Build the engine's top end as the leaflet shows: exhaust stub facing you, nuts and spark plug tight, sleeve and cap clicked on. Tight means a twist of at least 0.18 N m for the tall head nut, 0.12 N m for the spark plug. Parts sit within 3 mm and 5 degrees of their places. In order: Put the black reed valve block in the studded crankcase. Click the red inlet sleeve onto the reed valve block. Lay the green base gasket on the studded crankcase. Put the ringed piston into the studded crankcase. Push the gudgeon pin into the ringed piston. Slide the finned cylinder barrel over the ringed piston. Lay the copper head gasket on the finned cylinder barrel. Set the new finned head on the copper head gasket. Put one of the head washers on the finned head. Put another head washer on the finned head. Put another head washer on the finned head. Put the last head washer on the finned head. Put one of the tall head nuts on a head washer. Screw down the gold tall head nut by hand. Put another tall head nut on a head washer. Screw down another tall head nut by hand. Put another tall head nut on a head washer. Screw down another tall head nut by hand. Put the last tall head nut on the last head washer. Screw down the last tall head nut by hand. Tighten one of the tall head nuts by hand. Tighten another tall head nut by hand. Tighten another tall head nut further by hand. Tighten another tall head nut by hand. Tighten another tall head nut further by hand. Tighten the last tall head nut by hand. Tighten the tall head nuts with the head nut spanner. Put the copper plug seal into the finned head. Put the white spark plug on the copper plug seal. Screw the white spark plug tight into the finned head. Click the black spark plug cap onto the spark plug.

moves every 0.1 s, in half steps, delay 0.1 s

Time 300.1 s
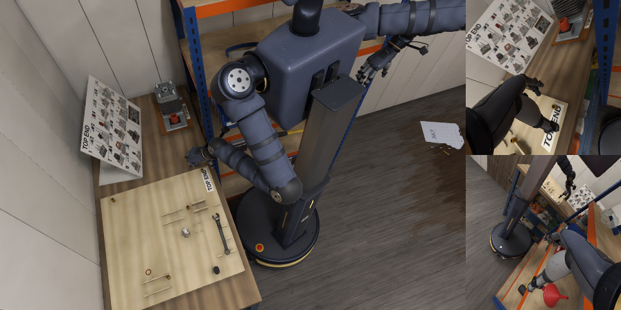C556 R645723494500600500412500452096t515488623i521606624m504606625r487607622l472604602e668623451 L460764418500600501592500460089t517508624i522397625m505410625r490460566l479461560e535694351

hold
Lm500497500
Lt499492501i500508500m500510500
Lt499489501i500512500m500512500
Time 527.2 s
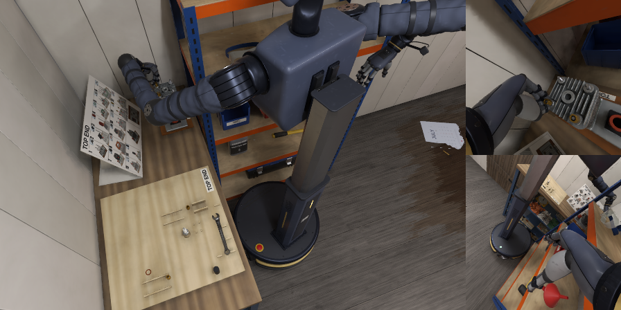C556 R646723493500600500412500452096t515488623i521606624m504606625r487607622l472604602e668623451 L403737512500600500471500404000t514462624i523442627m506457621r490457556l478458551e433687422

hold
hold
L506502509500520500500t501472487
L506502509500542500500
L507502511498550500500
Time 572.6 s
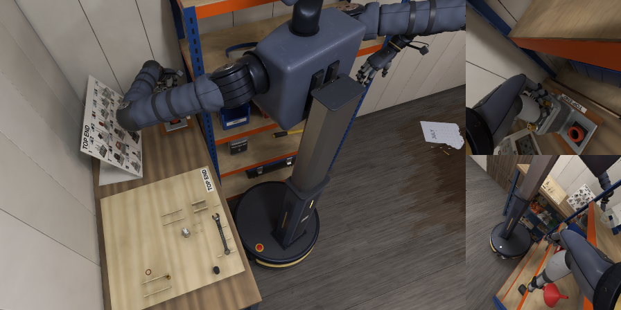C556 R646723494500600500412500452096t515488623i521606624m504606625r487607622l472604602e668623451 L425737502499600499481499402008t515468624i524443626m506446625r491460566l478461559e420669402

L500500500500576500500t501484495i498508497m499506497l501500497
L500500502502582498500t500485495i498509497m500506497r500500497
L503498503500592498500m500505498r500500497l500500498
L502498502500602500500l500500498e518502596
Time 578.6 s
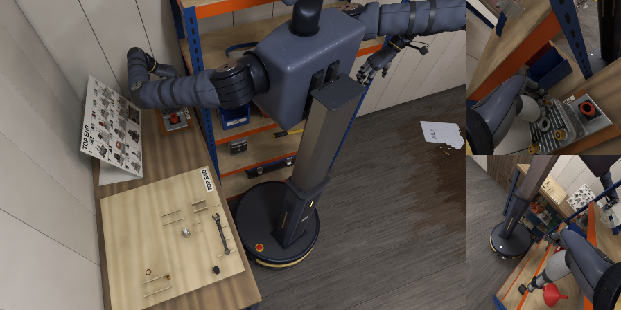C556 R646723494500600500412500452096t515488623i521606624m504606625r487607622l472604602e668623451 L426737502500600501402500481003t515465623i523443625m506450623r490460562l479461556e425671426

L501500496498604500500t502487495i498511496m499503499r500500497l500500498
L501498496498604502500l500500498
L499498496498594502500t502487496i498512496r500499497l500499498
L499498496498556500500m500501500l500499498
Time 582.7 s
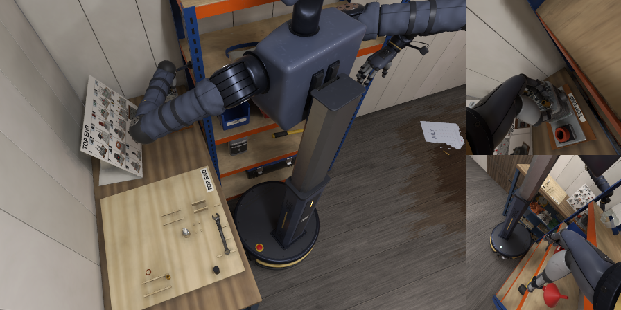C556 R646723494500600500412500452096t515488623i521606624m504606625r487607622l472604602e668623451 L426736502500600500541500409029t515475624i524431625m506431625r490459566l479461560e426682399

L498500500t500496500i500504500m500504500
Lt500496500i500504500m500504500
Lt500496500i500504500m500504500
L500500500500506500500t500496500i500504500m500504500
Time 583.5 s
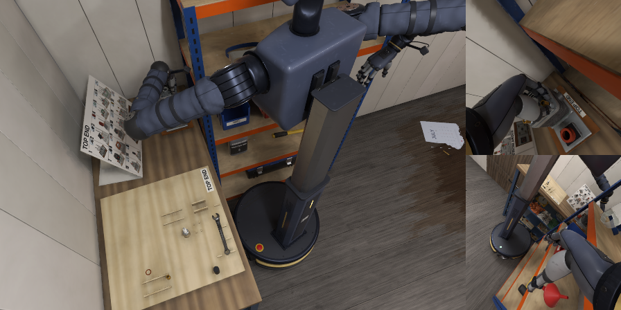C556 R646723493500600500412500452096t515488623i521606624m504606625r487607622l472604602e668623451 L426737502500600499508499400009t516466625i524442625m506441625r490459566l479461560e424676399

L496500501500572500500i500505500m500499500e490476527
L498500502502574498500t499496499i499500500m500500499
L500498502502580498500t500488497i498503498m500503498r500500498l500500499
L502500500500586500500t501483495i498507497m500507498r500500497l501500497
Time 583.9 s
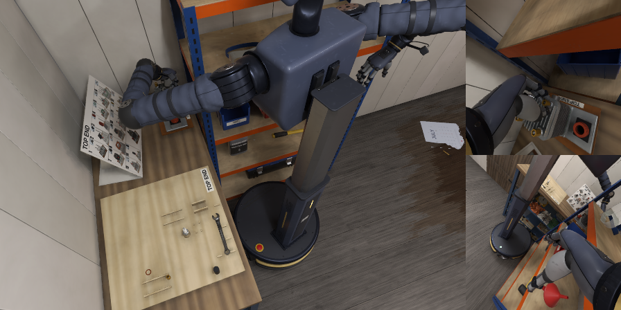C556 R646723494500600500412500452096t515488623i521606624m504606625r487607622l472604602e668623451 L426737502499600499454499411009t515466625i524443626m506442625r490459566l479461560e421670405

L502500502500594500500t502482494i498510496m500507497r500500497
L503498503500602498500r500500497l501499497
L505498503500606498500m499506497r500500497
L504498501498606500500r500500497l500500498e534482613
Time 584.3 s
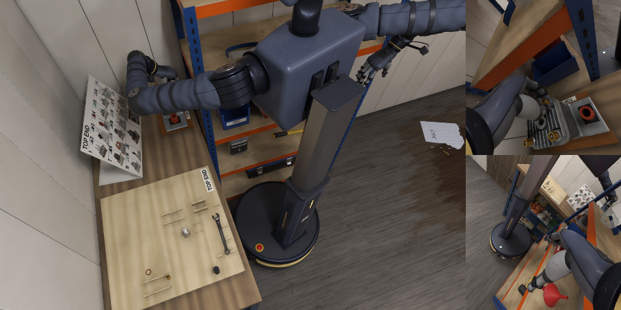C556 R645723494500600500412500452096t515488623i521606624m504606625r487607622l472604602e668623451 L425737502499600501407500464004t517463624i524444625m506445624r490459562l479460556e424672420

L504498501498606500500t500484494m500505498r500500497l500500498
L504498501498606500500
L506498499498604500500t499485494r500499497l500499498
L506498499498592500500
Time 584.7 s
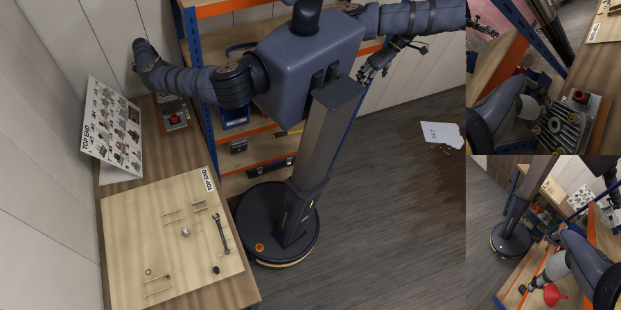C556 R646723494500600500412500452096t515488623i521606624m504606625r487607622l472604602e668623451 L426737502500600501408500540003t517463624i524444625m506446624r490459559l479460554e432669444

L503498497498554500500
Lt499484494r500499498l500499498
hold
hold
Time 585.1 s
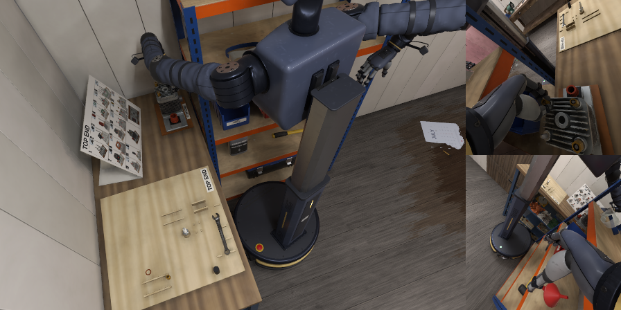C556 R646723494500600500412500452096t515488623i521606624m504606625r487607622l472604602e668623451 L426737502501600501427500568003t517464624i524444625m506446624r490458557l478459552e438667452

L502498498500500500500
hold
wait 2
L502498498498498502500t498488496i498506498m500503499r500499500
L504498499498496502500t499496499i499502500m500501500
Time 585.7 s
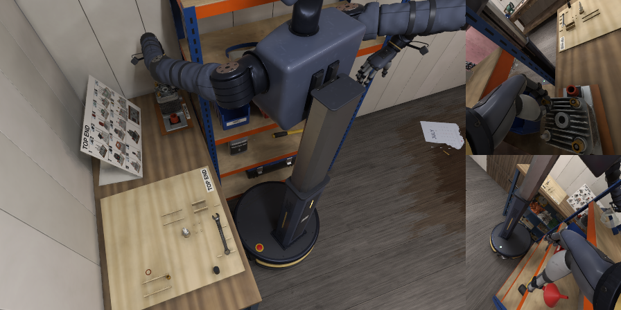C556 R646723494500600500412500452096t515488623i521606624m504606625r487607622l472604602e668623451 L426737502501600501427500568003t517464624i524444625m506446624r490458556l478458551e438667452

Lt500501500i500499500m500499500r500501500
L503498497498492500500t500502500i500498500m500498500r500501500
L502500498498456500500t500503500i500497500m500496500
L500500500500418500500t500503500i500496500m500495500
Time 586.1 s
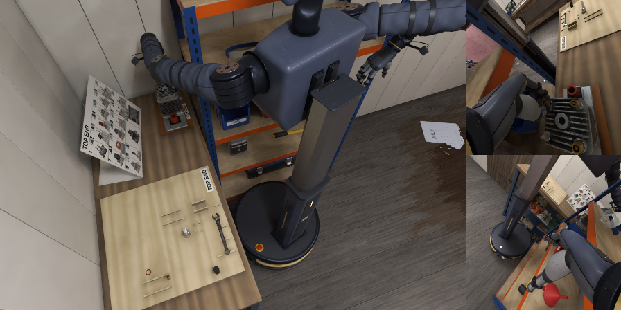C556 R646723494500600500412500452096t515488623i521606624m504606625r487607622l472604602e668623451 L426737502500600501424500565008t517467625i524442625m506445624r490458556l478458551e437667452

L500500498500400500500t499509500i500490500m500489501r500501502l500501503
L497500497500396498500m500490501r500501506e451520401
L497500497500396498500t499505500m500493501r500501505l501502506
L500500498500396498500t499501500l500501503
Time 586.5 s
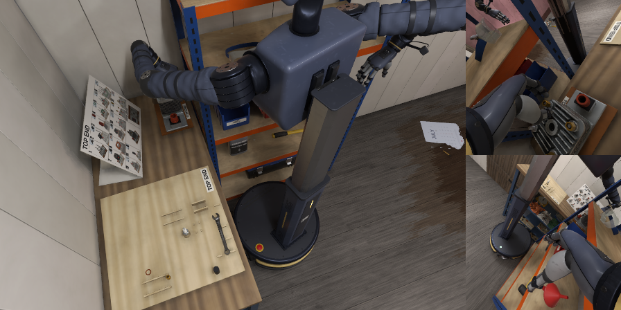C556 R646723494500600500412500452096t515488623i521606624m504606625r487607622l472604602e668623451 L426737502500600500400500503026t516475625i524433625m506435625r491459558l478459553e429671436

L502500500502396498500m500498500r499499504e472510385
L500498500502396500500l500500502
L500498500502404500500
L500500500502412498500r500500502
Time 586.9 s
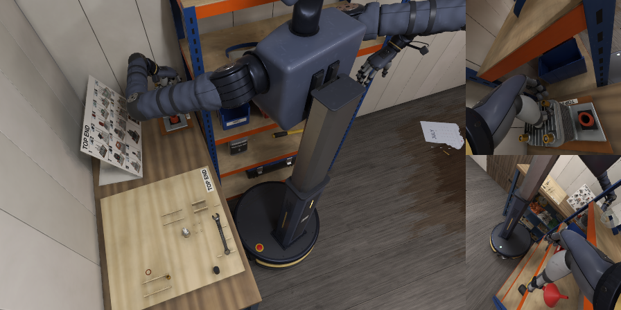C556 R646723494500600500412500452096t515488623i521606624m504606625r487607622l472604602e668623451 L426737502501600499426500433029t515476625i524431626m506431625r490459564l478460557e423673413

L500502500500418498500r500501501l501500502
L502502500500424500500
L504500501502426500500e510522463
L504500501502424500500e527558473
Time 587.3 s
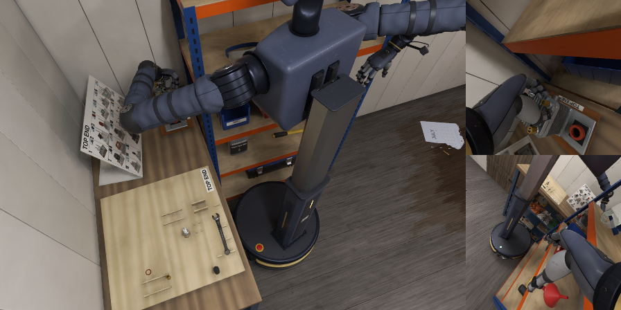C556 R646723494500600500412500452096t515488623i521606624m504606625r487607622l472604602e668623451 L426737501501600500479500402030t515476625i524431626m506431625r490459566l479461559e421672401

L502500502500418500500e544582486
L498498500500426500500e547580498
L496498499500458500500
L498500500500486500500
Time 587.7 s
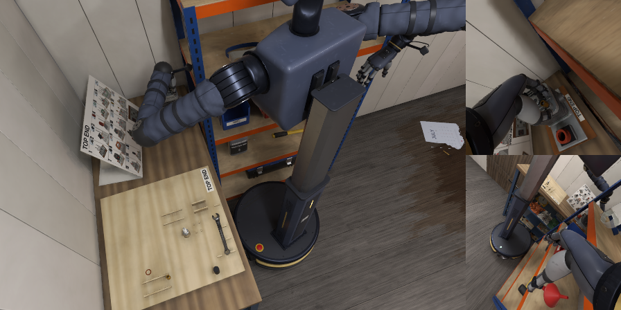C556 R646723493500600500412500452096t515488623i521606624m504606625r487607622l472604602e668623451 L426736502502600502535501406030t515476625i524431626m506431625r490460566l479461559e429686398

hold
hold
hold
L500502498497500503500t500496500i500503500m500502500
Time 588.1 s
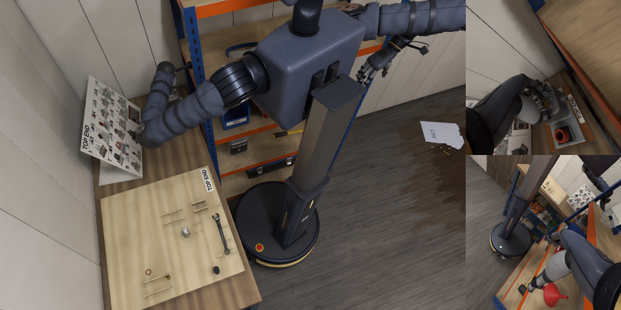C556 R646723494500600500412500452096t515488623i521606624m504606625r487607622l472604602e668623451 L426736502502600502541501409030t515476625i524431626m506431625r490460566l479461559e430688398

L498502498495500503500t500494500i500506500m500505500
L498502500t500494500
Lt500495500i500506500m500505500
Lt500495500i500506500m500505500
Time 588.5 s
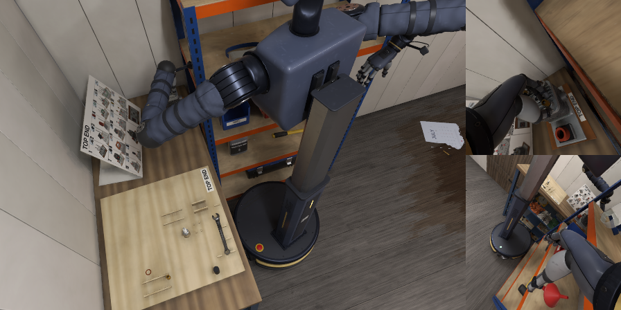C556 R646723494500600500412500452096t515488623i521606624m504606625r487607622l472604602e668623451 L426737502500600500540499409020t515471625i524436626m506435625r490460566l479461559e430688399

L500500500500508500500t499495500i500506500m500505500
L500500500500540500500t499495500i500506500m500505500
L500500502500574500500t500500499i500506499m500505500e471452498
L498500502500584500500i500502499m500505500e461432511
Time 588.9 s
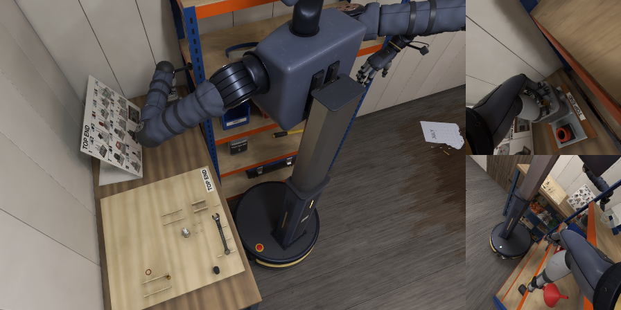C556 R646723494500600500412500452096t515488623i521606624m504606625r487607622l472604602e668623451 L426737501500600499528499404009t515466625i524443626m506441625r490460566l479461559e429686398

L496498501500580500500t500494498i499502499m500501499e466436522
L498498498500578500500t501486497i499503499m500502498r500500498l500500498
L500498500502580500500t501480494i498508497m500504497r500500497
L500498502502586498500t501481494i498510497m500506497l501500497
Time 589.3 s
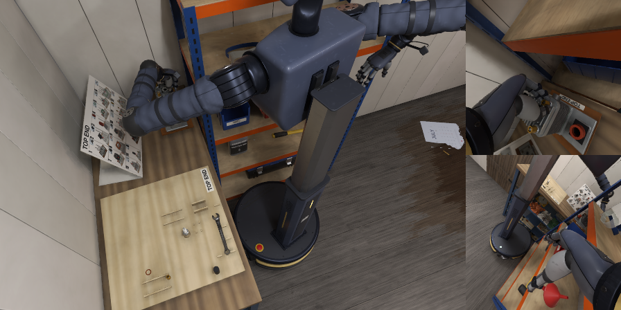C556 R645723494500600500412500452096t515488623i521606624m504606625r487607622l472604602e668623451 L426737501499600499469498405006t516465624i524444626m506443625r490460565l479461559e423675402

L503500503500592498500t501483494i497510496r500500497
L503498503500596498500r500500497l501499498
L505498503500600500500l500500498
L505498503500600500500r500500497l500500498e523480608
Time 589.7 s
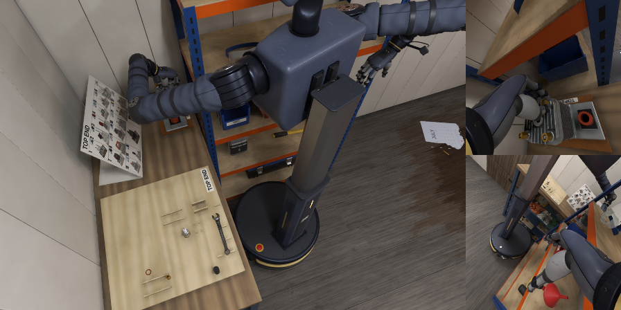C556 R645723493500600500412500452096t515488623i521606624m504606625r487607622l472604602e668623451 L425737501499600500417499445004t515463624i524445626m506444624r490460562l479460556e425676417

L504498501498600500500
L506498501498600500500r500499497l500499498
L506498501498600500500
L506498499498594500500
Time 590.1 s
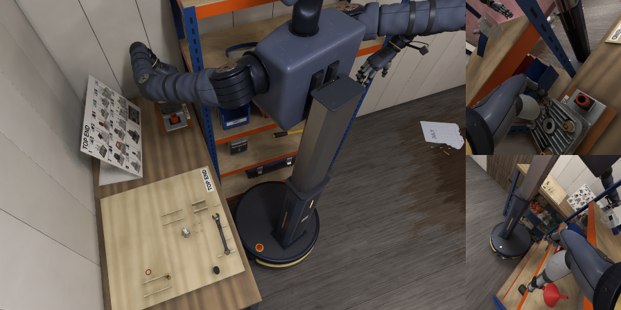C556 R645723494500600500412500452096t515488623i521606624m504606625r487607622l472604602e668623451 L426737502499600501401499516004t515463624i524445625m506444624r490460559l479460553e431672439

L506498499498560498500r500499499l500499498
hold
L506496499500504500500
Li498509497r500499499
